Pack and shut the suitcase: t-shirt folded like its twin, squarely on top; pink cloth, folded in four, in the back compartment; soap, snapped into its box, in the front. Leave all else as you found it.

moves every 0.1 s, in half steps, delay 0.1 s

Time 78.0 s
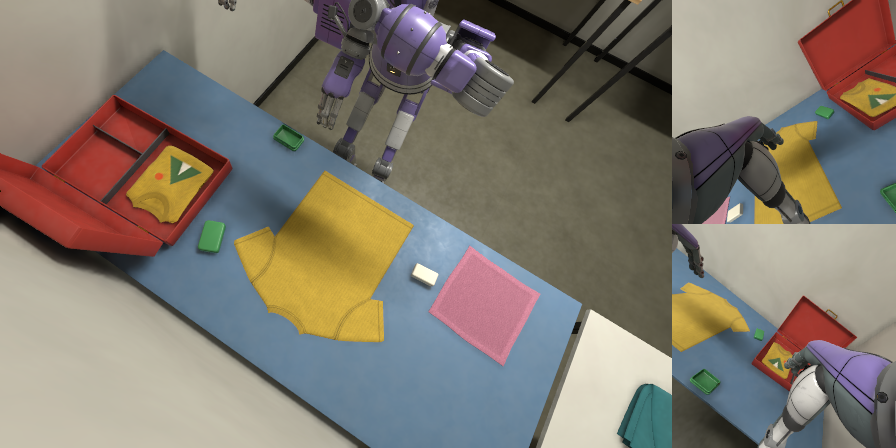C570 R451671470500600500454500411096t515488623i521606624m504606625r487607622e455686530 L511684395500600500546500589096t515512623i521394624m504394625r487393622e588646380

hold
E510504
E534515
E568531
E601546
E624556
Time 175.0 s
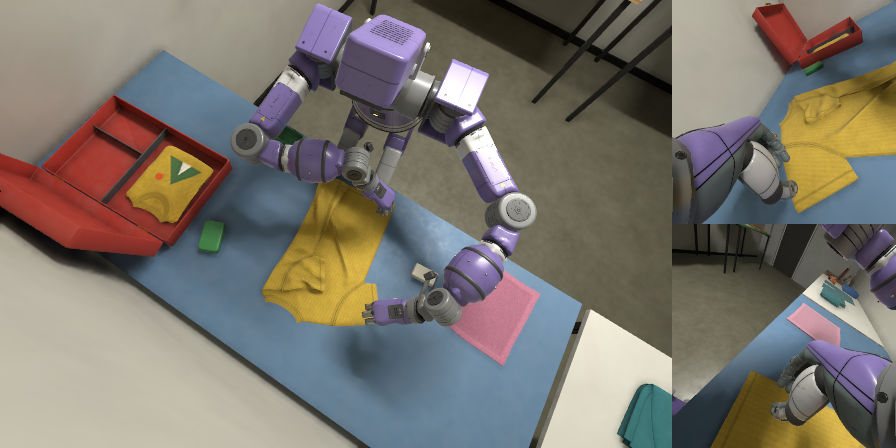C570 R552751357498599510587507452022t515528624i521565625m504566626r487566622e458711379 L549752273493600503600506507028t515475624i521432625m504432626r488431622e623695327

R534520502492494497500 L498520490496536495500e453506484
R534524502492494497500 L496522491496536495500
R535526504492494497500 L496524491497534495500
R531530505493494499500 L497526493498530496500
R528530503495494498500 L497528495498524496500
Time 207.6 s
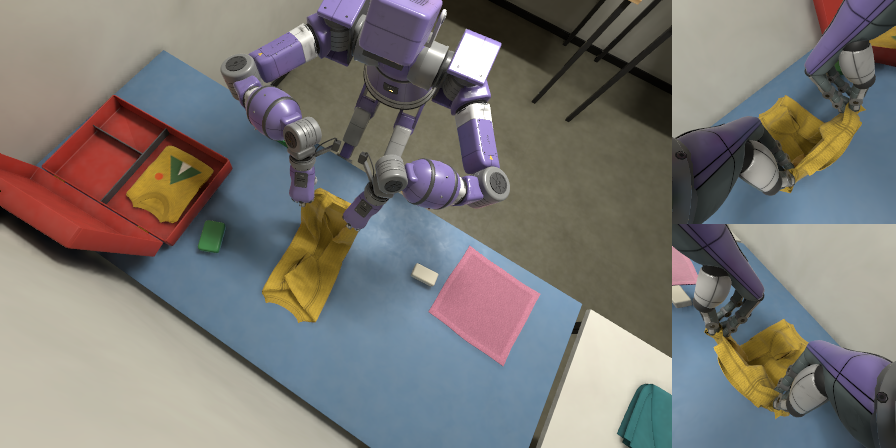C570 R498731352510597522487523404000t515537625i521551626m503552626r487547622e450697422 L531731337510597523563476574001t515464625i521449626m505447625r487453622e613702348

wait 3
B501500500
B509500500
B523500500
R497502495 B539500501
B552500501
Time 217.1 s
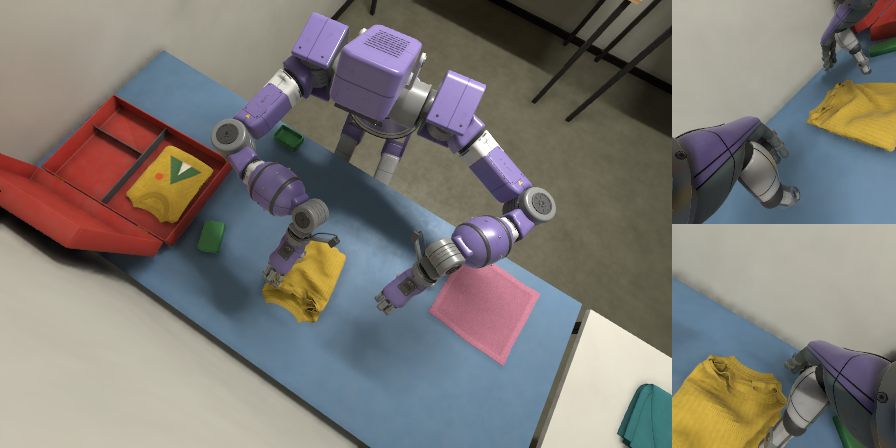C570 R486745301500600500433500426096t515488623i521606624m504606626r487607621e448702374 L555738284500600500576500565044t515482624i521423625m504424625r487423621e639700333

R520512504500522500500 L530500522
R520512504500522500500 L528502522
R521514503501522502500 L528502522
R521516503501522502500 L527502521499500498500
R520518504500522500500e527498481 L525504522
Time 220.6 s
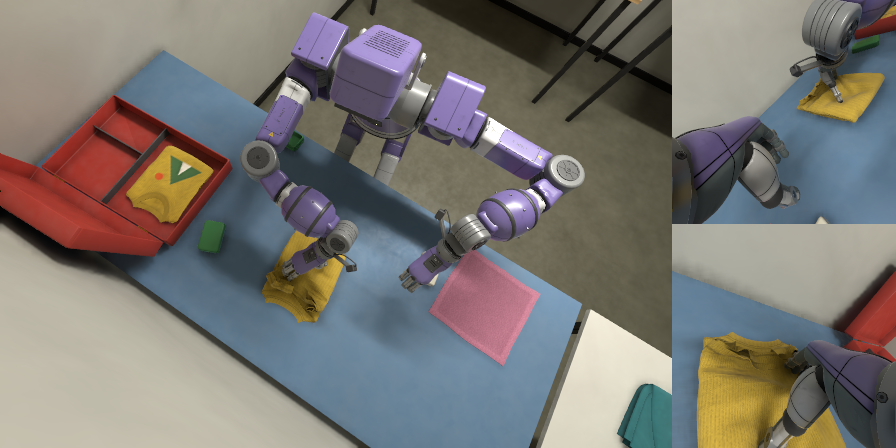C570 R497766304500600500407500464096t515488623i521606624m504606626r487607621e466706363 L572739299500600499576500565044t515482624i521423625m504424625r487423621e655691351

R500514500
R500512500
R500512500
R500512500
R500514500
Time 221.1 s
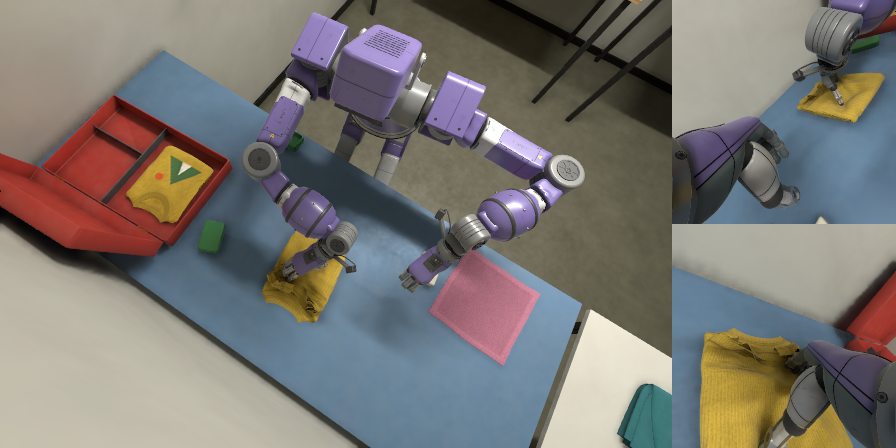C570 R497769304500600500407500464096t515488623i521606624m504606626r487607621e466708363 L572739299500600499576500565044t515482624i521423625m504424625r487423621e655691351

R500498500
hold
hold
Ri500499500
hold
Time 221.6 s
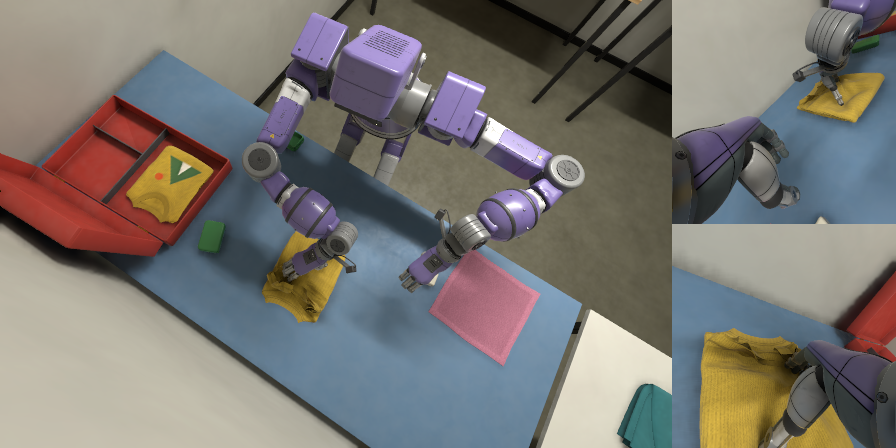C570 R497769304500600500407500464096t515488623i521606624m504607625r487607621e466708363 L572740299500600499576500565044t515482624i521423625m504424625r487423621e655691351

hold
hold
Ri500504499m501500499
hold
Ri500505498
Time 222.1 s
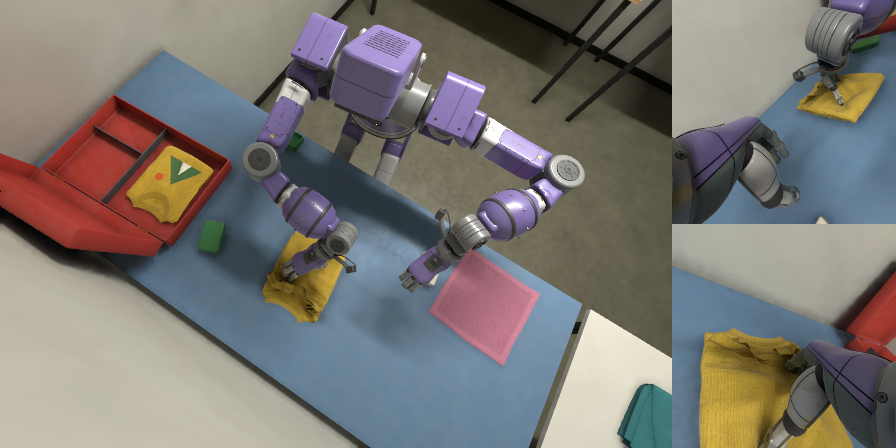C570 R497768304500600500407500464096t515488623i521603625m504606625r487607621e466708363 L572739299500600499576500565044t515482624i521423625m504424625r487423621e655691351

R500502500
Rm500500501
Ri500504499
hold
Ri501504498
Rm500499500
hold
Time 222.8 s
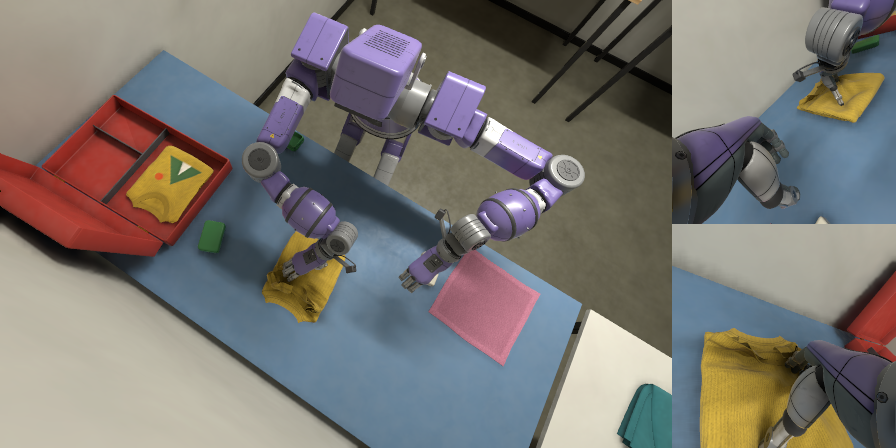C570 R497769304500600500407500464096t515488623i521607623m504607625r487607621e466708363 L572739299500600499576500565044t515482624i521423625m504424625r487423621e655691351

Rm499499500
Ri500499501
hold
Ri500498501
hold
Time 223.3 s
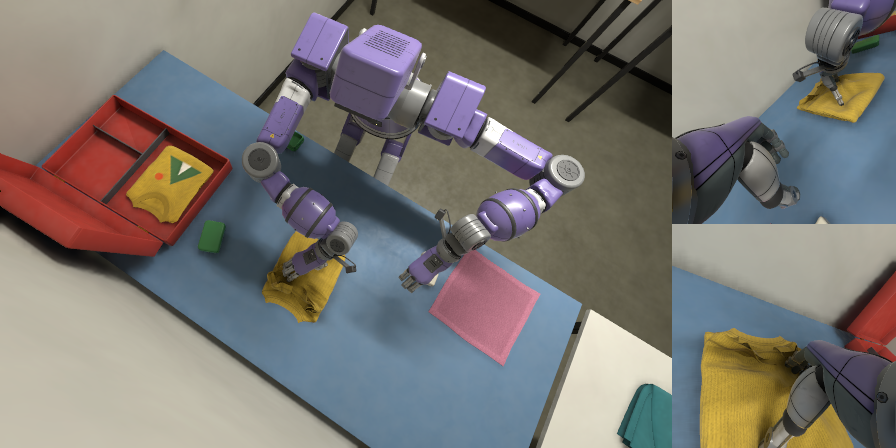C570 R497769304500600500407500464096t515488623i521608623m504606625r487607621e466708363 L572739299500600499576500565044t515482624i521423625m504424625r487423621e655691351

Ri500498500
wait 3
Ri499499500
Ri499498501m501500500
Ri499496501
Ri500494502
Ri500493502
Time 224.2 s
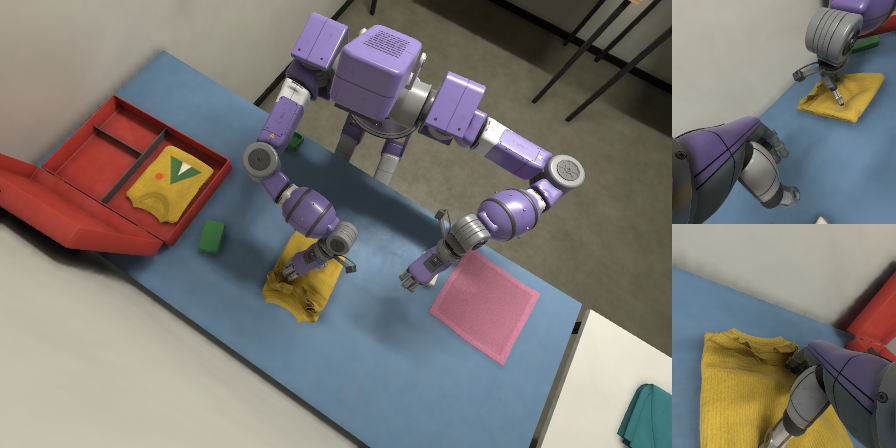C570 R497769304500600500407500464096t515488623i520605624m504606625r487607621e466708363 L572739299500600499576500565044t515482624i521423625m504424625r487423621e655691351

Ri500494502
Ri500494501
Ri500495501
Ri500495501
Rm499501500
Ri500496501
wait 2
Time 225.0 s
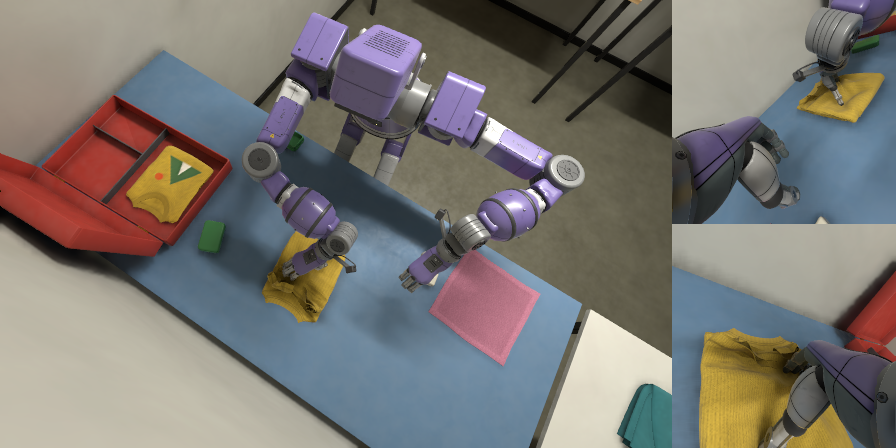C570 R497769304500600500407500464096t515488623i520596626m504606625r487607621e466708363 L572739299500600499576500565044t515482624i521423625m504424625r487423621e655691351

Ri501497501m500501501
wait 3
Ri500499500m500500499
hold
Ri500500499
hold
hold
Ri500498501
Ri500497502
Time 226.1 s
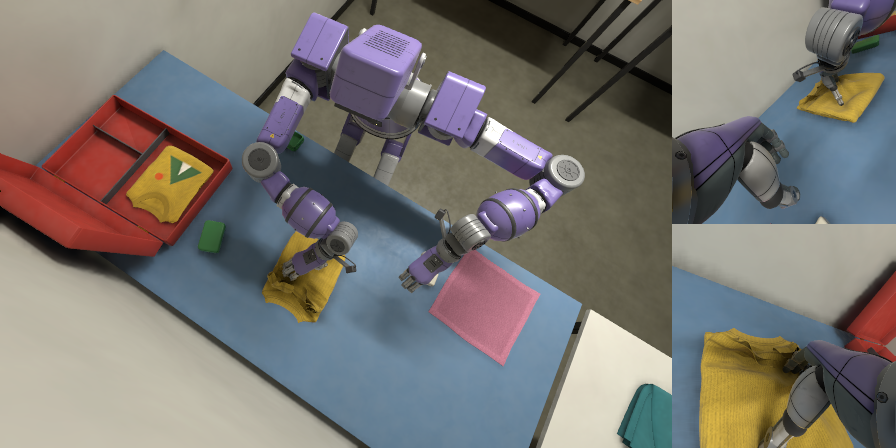C570 R497769304500600500407500464096t515488623i521597626m504607625r487607621e466708363 L572739299500600499576500565044t515482624i521423625m504424625r487423621e655691351

hold
Ri500498500
Ri500500499
Ri500503499
Ri500506498
Ri500509497
R501502502500496500500i500510497
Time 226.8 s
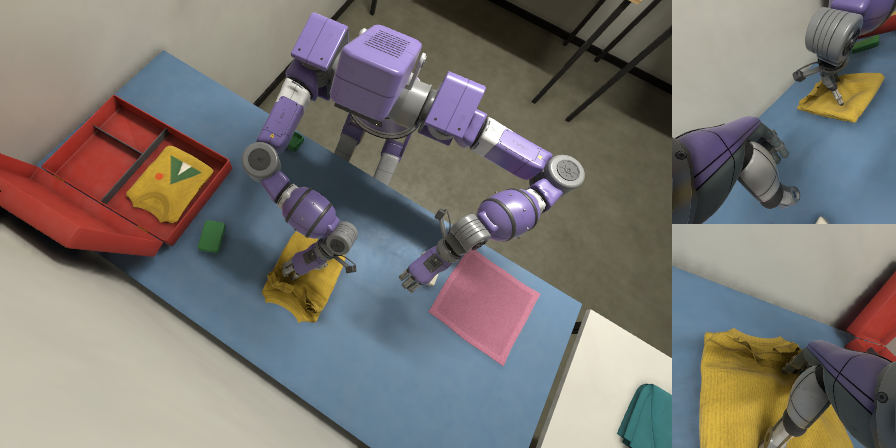C570 R497769304500600500407500464096t515488623i521595627m504607625r487607621e466708363 L572739299500600499576500565044t515482624i521423625m504424625r487423621e655691351

R499502503499484498500i500512496
R499502503499472498500i501511496m501499500
R499502503500466500500i501511496
R502502504500464500500i501509496
R500502504502466499500
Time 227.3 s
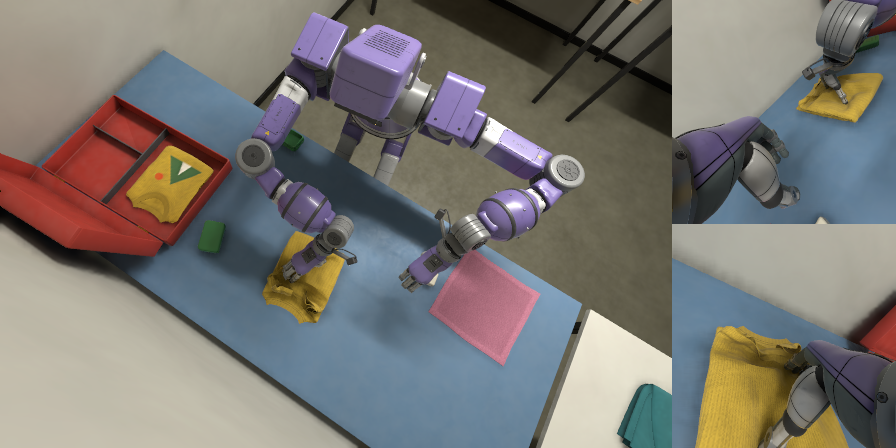C570 R497769305500600500415500447096t515488623i521605624m504607625r487607621e462707365 L572739299500600499576500565044t515482624i521423625m504424625r487423621e655691351

R501502506501464497500i501506497
R501502508499464498500m500499501
R501502508500464500500
R502502510500464500500m500498501
R502502510502466499500i500504498
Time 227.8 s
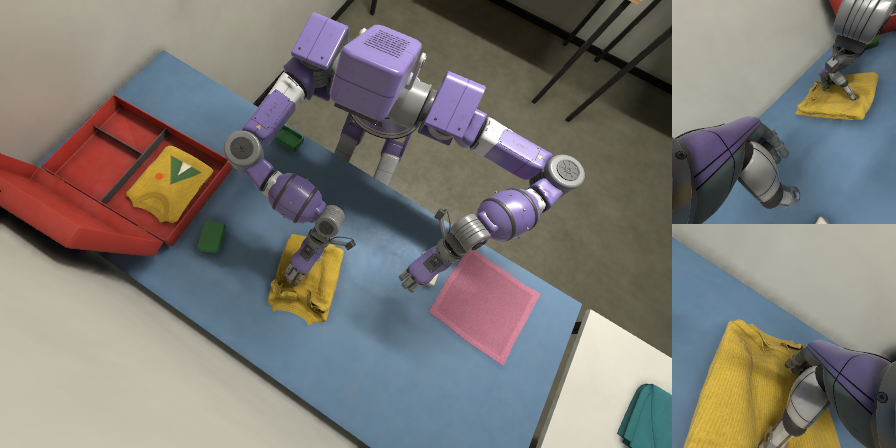C570 R498769307500600500436500423096t515488623i521607623m504607625r487607621e455706370 L572739299500600499576500565044t515482624i521423625m504424625r487423621e655691351

R501502513502466499500i500503499
R501502513501466497500
R502504514499464498500
R504502514500464500500i501500500
R504502514502464499500i500499501m501497500
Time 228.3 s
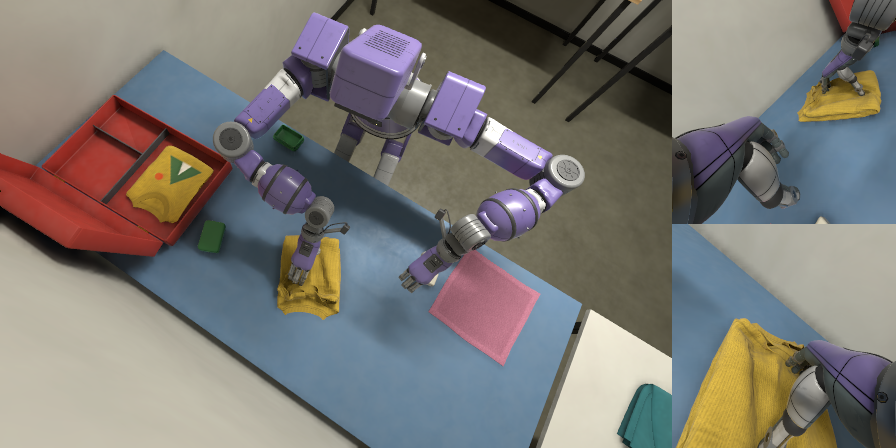C570 R498769310500600500463500407096t515488623i521610623m504607625r487607621e448705375 L572739299500600499576500565044t515482624i521423625m504424625r487423621e655691351

R502502514502464499500i500498501
R503504516502464499500i500498501
R502504514502470499500i500498500
R501502508501482497500i500498500
Ri500498500
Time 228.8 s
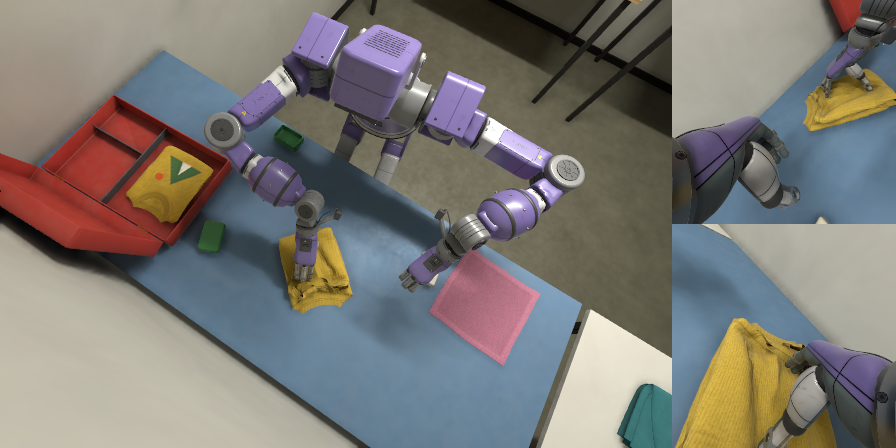C570 R499769313499600500491500400096t515488623i521607623m504606625r487607621e442703381 L572739299500600499576500565044t515482624i521423625m504424625r487423621e655691351

Ri500499501
Ri500499501
Ri500498501
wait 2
Rm500499501
Ri500498500
Ri500497500
hold
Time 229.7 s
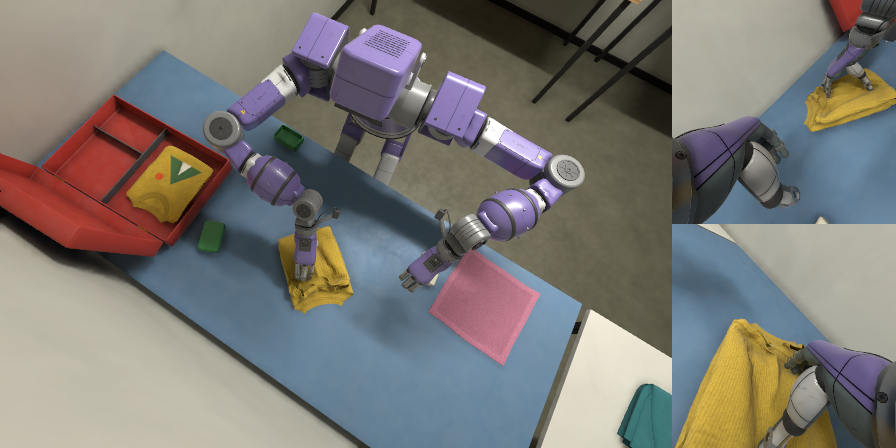C570 R499769313500600500492500400096t515488623i521605624m504606626r487607621e441703382 L572739299500600499576500565044t515482624i521423625m504424625r487423621e655691351

Ri500497501m501499500
Ri500495502
Ri500493502
Ri499493502
Ri499493501
Ri499494501
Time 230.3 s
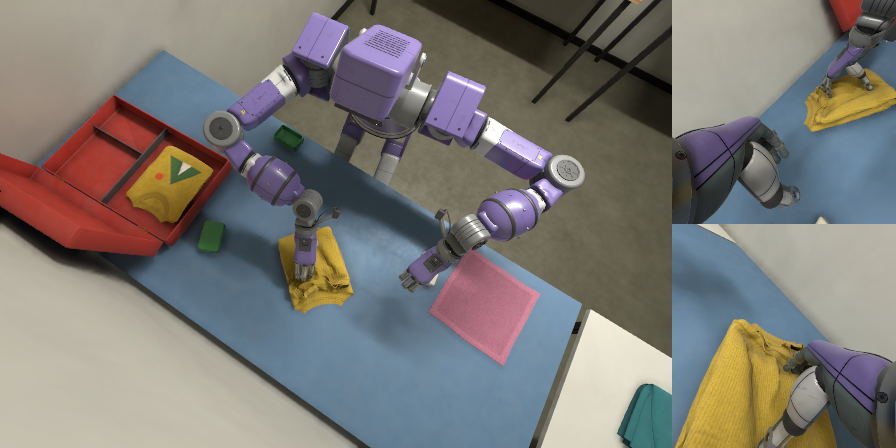C570 R499769313500600500492500400096t515488623i521599626m504606625r487607621e441703382 L572739299500600499576500565044t515482624i521423625m504424625r487423621e655691351

Ri500495501m501500500
Ri500495501
hold
Ri500495501
R501504502
hold
R500504500503500501500i500496501m500501500
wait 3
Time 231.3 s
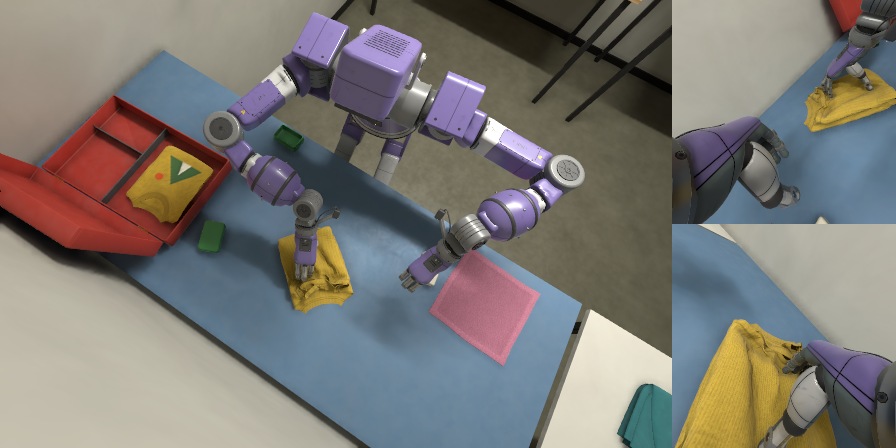C570 R499769313500600500493500400096t515488623i520595626m504606625r487607621e441703382 L572739299500600499576500565044t515482624i521423625m504424625r487423621e655691351

hold
Ri500497500
Ri500498500
hold
hold
hold
hold
Ri501497501m500501501
hold
hold
hold
hold
Ri500498500m500500499
Ri500499500
hold
hold
hold
hold
hold
Ri500499500
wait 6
Ri500498500
Ri500498501
Ri500497501
hold
hold
Ri500498500
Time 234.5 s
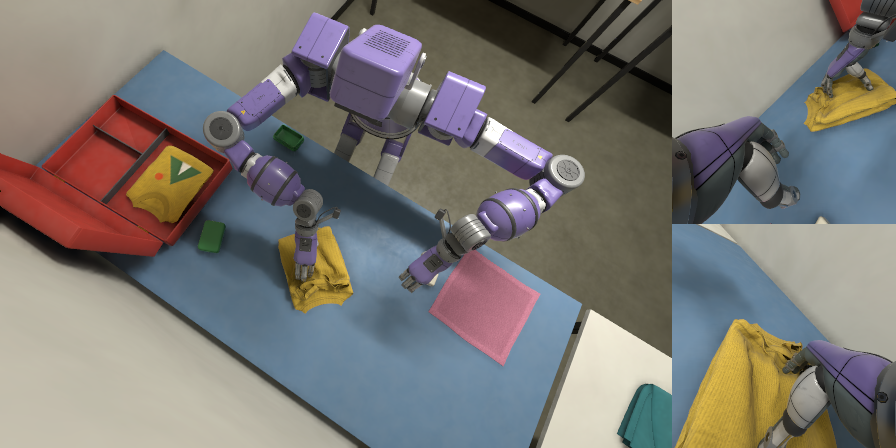C570 R499769313500600500493500400096t515488623i521596627m504606625r487607621e441703382 L572739299500600499576500565044t515482624i521423625m504424625r487423621e655691351

Ri500499500m500500501
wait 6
Rm501500499
R501504502502500499500i501499500
R501504506502490499500
R501502513503476501500
R502502514503468501500
R503504516502468499500
